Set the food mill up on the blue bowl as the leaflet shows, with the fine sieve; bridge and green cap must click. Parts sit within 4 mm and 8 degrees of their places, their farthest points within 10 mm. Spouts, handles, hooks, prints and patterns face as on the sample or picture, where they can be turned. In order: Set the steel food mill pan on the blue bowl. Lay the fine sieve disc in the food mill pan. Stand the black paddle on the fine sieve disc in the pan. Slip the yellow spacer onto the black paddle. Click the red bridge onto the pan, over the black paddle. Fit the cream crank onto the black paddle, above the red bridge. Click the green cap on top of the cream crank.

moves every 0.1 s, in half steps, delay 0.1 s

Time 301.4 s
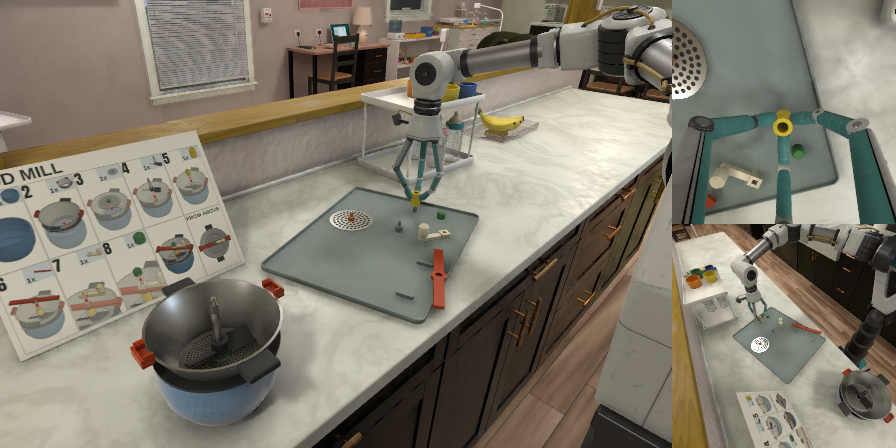C529 R554611497500600500597500525016t500484698i512507699m487507698e632517458

hold
R498478493
R491456487e501480496
R476430468505500506500
R460414445509500513500
R446412422514500523500
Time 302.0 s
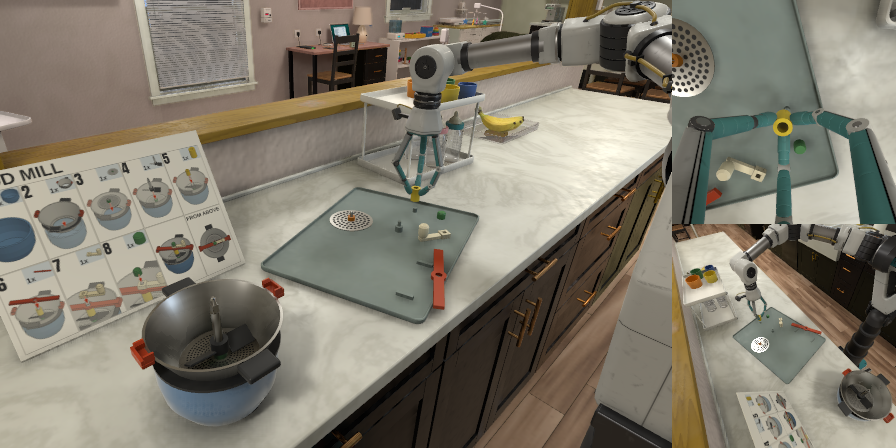C529 R552604495499600501597501525016t500484698i512507699m487507698e634513457

R437420407518500530500
R433434399522500538500
R430446396524498540500e554494485
R431456395525498543500e548494485
R431462393525498543500i489492496m512494496
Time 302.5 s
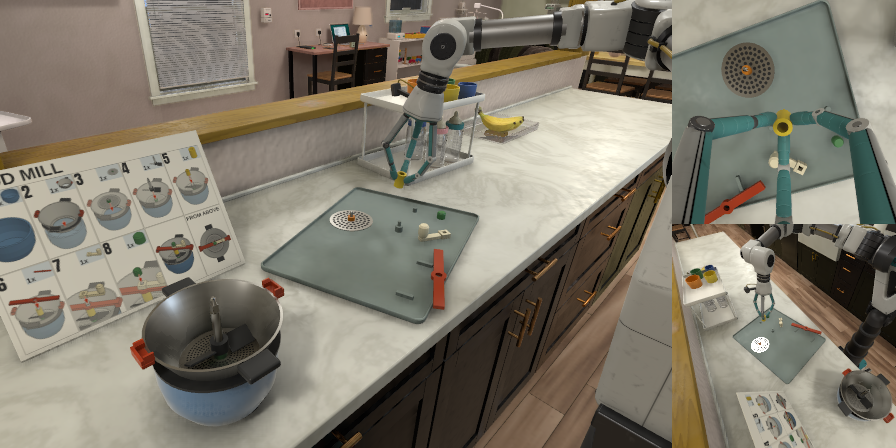C529 R537590476474595516594521527016t500484698i512507699m487507698e643509454

R432468389525500545500
R431472386525500545500
R430474384525500545500
R424476380521498542500i487492495m511493496e465484505
R422478375519498535500e433472510
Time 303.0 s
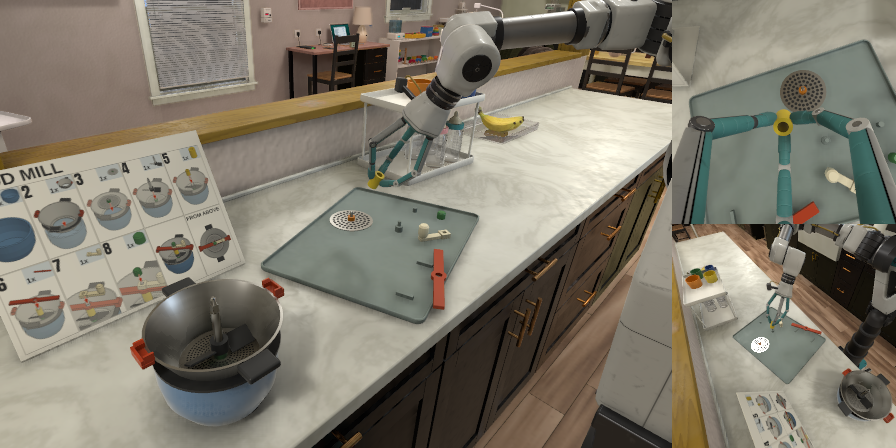C529 R522584456449580531585542532016t500484698i513507699m488508698e643508454

R418478372513498527500e402460509
R419480370
R417480370
R419480370498500499500
R419480370494500492500e342454477
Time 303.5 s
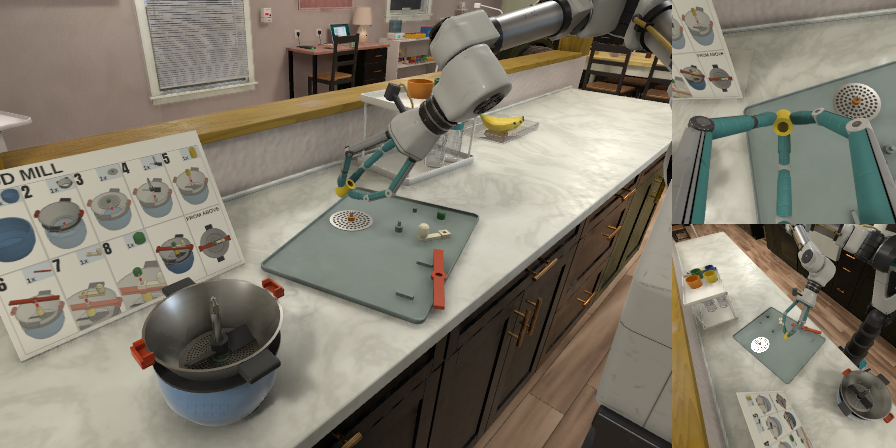C529 R506580432440572535579549535016t500484698i512507699m488507698e618499454

R418480372487500482500e345452466
R420480375481500472500
R420478379477500464500
R424478382474498459500
R426478383472498459500
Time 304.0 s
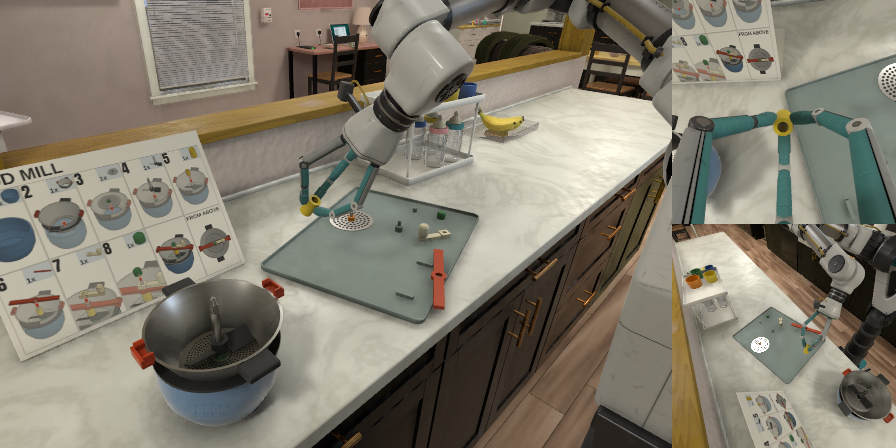C529 R492577408455585527588537530016t500484698i512507699m488507698e588491445

R428480383472498459500
R430480384472498459500
R430482382472498459500
R429484379472498459500
R430486376474500461500
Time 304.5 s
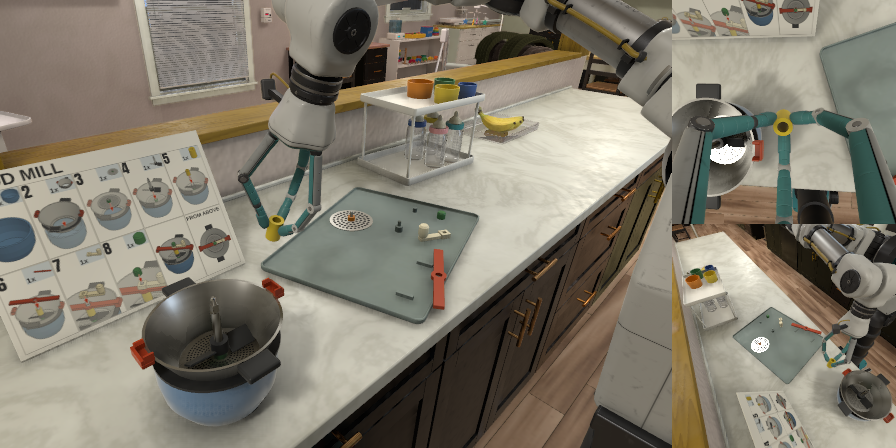C529 R480575385482598510595515526016t500484698i512507699m488507698e562494432

R431486372480500469500m511492496
R437488371483500479500e400520400
R447492389491500487500
R461496412
R476500445
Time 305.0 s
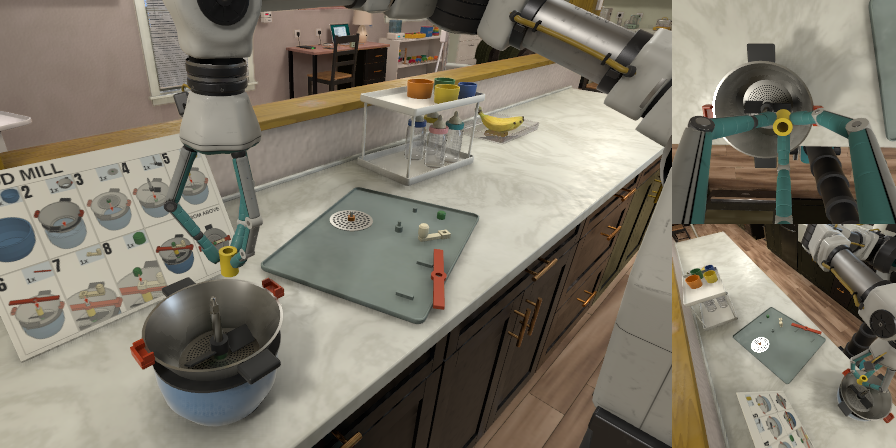C529 R470573361498600500597502525016t500484698i512507699m488507699e544498414

hold
hold
hold
R501498496
hold
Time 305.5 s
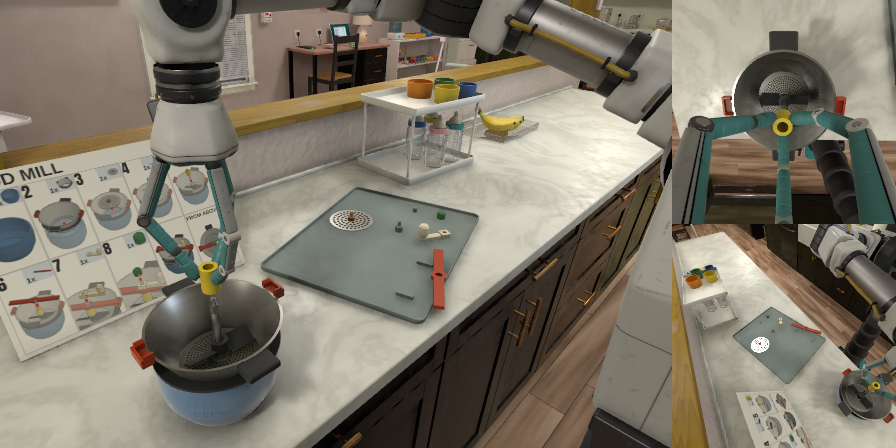C529 R468573358498600500597502525016t500484698i512507699m488507699e542498411

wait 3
R502500501
hold
hold
R501498498
hold
hold
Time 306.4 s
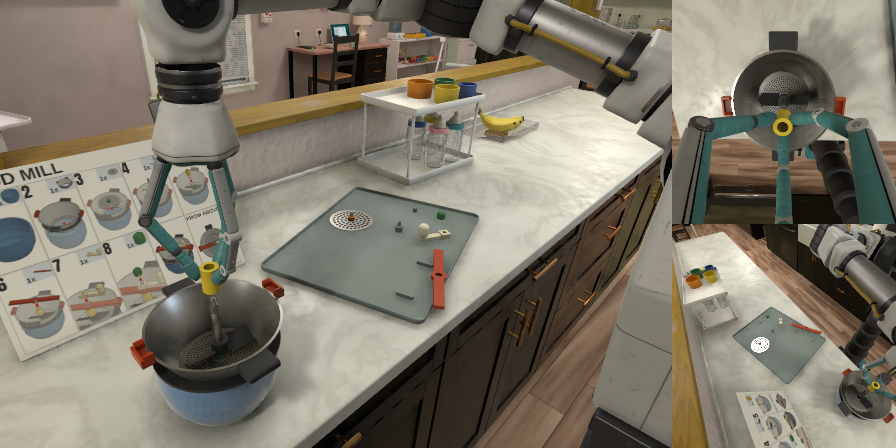C529 R468573358497600500597503525016t500484698i512507699m488507699e542498411

R501510496
R499522496
R499530496
R499532498
R501532498
R501530498499500502500
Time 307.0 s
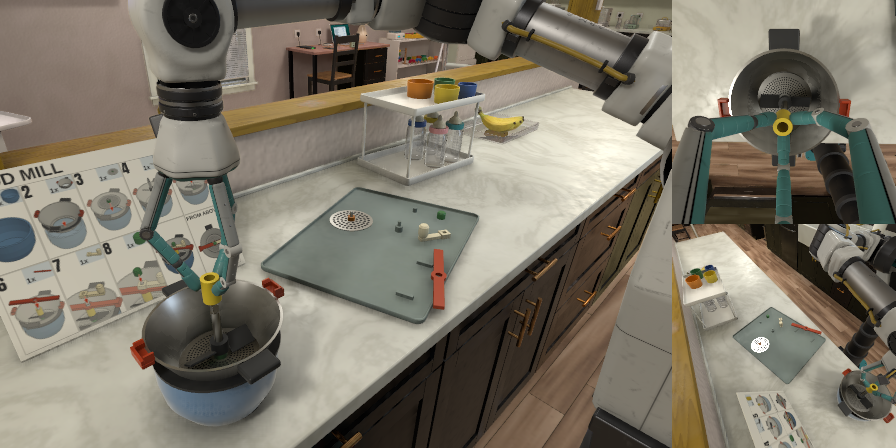C529 R468579358498600500597502525016t500484698i512507699m488507699e541501412

R501528498
R501526498
hold
R501510496
hold
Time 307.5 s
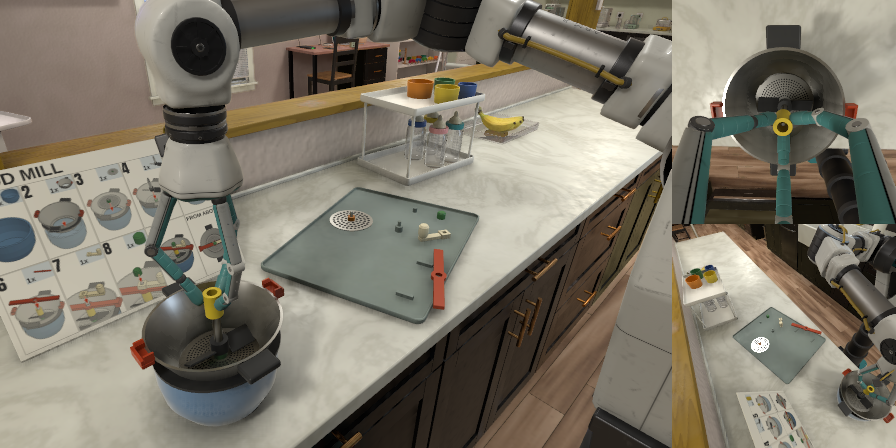C529 R468583358497600499597503525016t500484698i512507699m488507699e541503413

hold
hold
R501512498
R501526498
R501542498
R501550498
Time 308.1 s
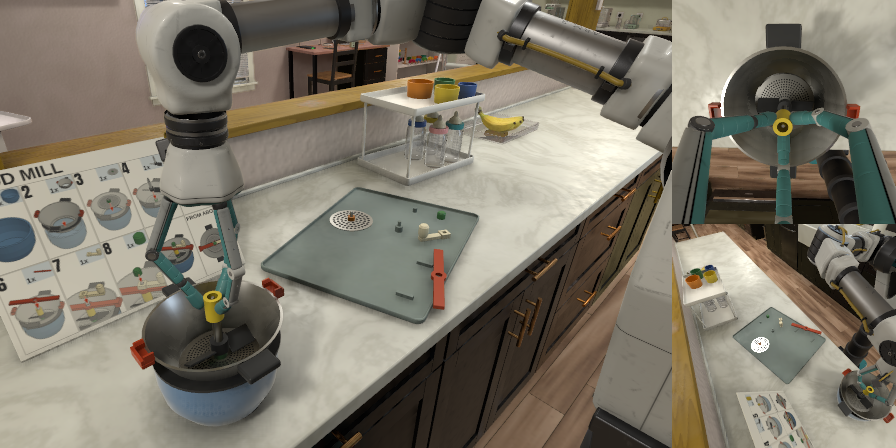C529 R468586358497600499597503525016t500484698i512507699m488507699e541505413

R501548498
R501538498
R501522496
R501512496
hold
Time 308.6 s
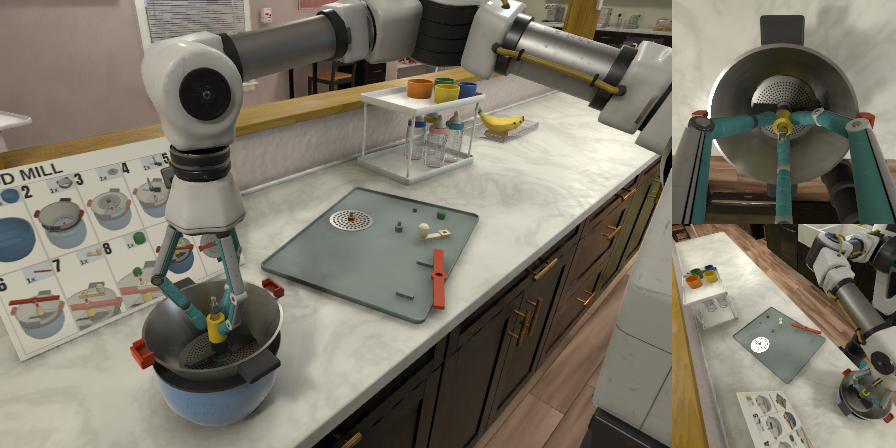C529 R468594358497600499597503525016t500484698i512507699m488507699e540508413

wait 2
Rt500506498i491494496m509495497
Rt500502499i497498499m503498499
Rt500499500i501500500m499500500
Rt500499500i501501500m499501500
Rt500499500i501501500m498501500
Rt500498500i502501500m498501500
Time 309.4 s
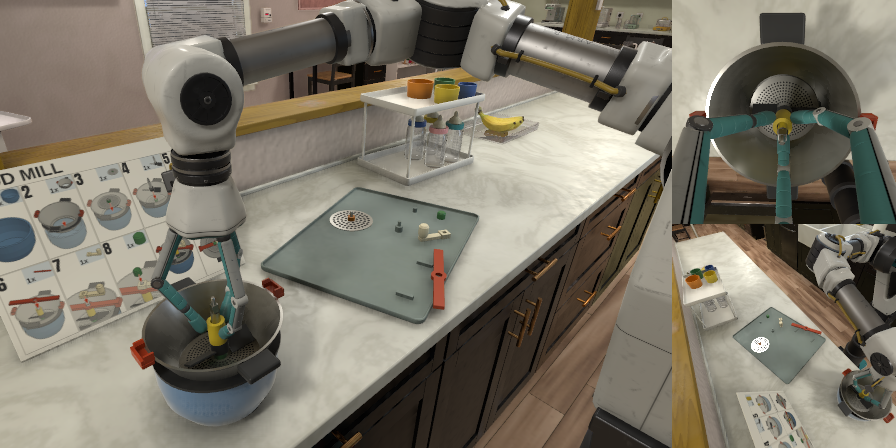C529 R468594358497600499597503525022t500481699i514508699m485508699e540508413

Rt500497500i503502500m497502500
Ri504503500m497502500
Rm497502500
Rt500499500i502501500
Rt500499501
hold
Ri501501500
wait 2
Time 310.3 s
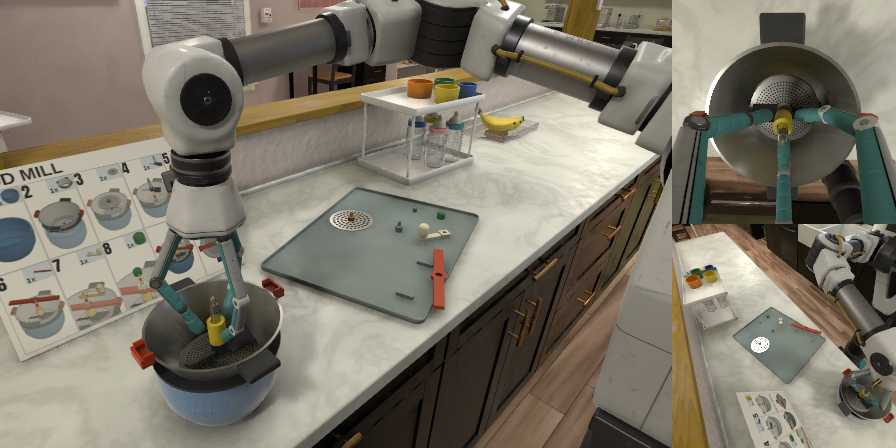C529 R468594358497600499597503525031t500478700i519511699m481511699e540509413

R501478498
R501456498
R501430498
R502416499
R505422506
R513436520t500497500i502501501m497502501
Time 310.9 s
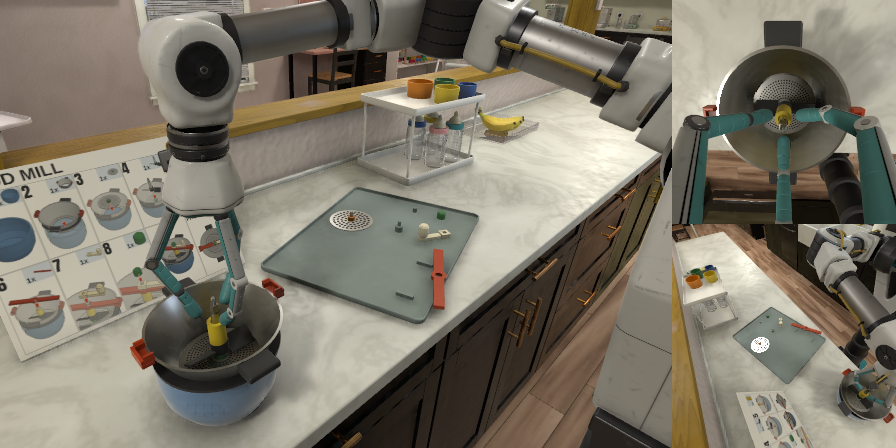C529 R468584358497600499597504525031t500478700i520511699m481511699e541503413

R532458549501500502500t500492500i506503501m493504501
R551476577502502507500t500493500i506503500
R568492597505506518500
R579500602508510529500
R582506597512512539500e631468602
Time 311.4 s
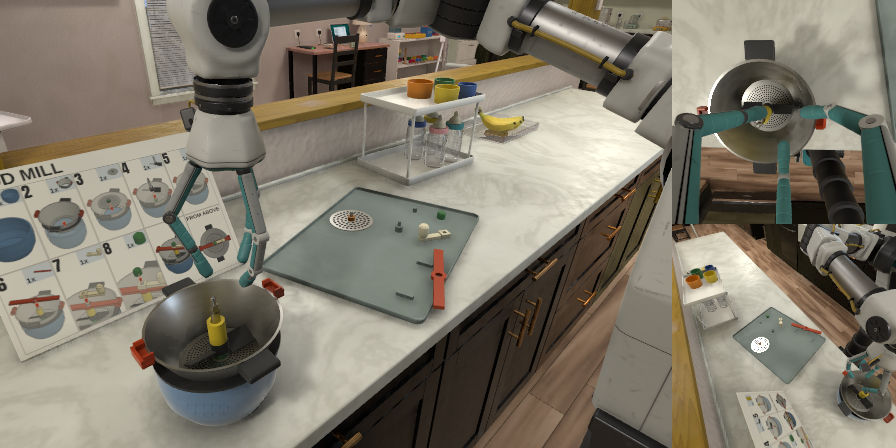C529 R475578371491600501597509524046t500470700i526514699m475514700e554498427

R583510587512512543500e636470591
R584514578512512545500e639476582
R583516572509512546500e641486574
R588518571508512546500
R593520568506514545500
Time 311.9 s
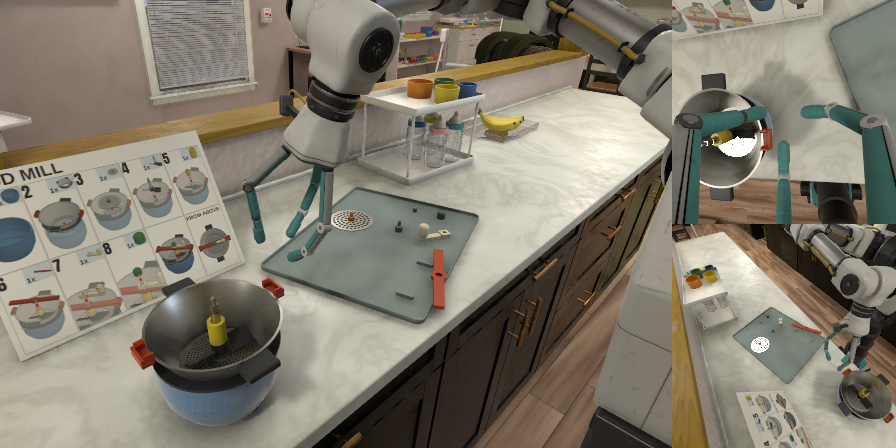C529 R490580391459591510591539516046t500470700i526515699m474514700e581494444

R604522572503514538500
R612524574499514531500e667536550
R618526574495516517500e671542541
R621526572493516504500e671542529
R618526566487516486500e654538515
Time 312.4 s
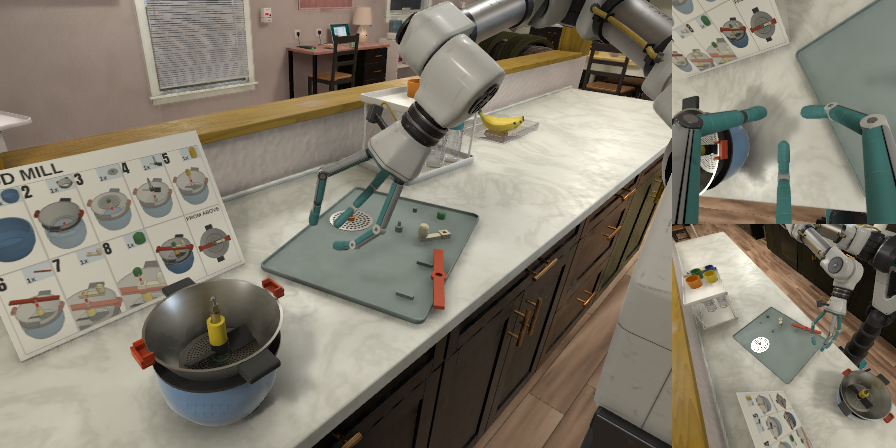C529 R508584405443581514582556508046t500470700i526515699m474514700e613500454

R612526558485514473500
R601528548482514461500
R591528539481514457500
R586530533482514455500
R583532530482512453500
